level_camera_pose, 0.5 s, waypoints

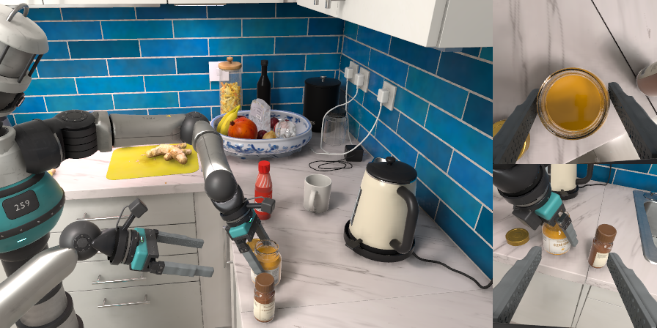R -89 512 594, 87 40 28, 31 -2 -95, 80. L 52 611 678, 47 87 -13, -26 0 -97, 80. Camera 1562, 0 45 89, 100 0 0
R478628399587540528531498405080 L513653419547587487474500403080

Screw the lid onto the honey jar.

R481631402 L508645421546588487474500403080
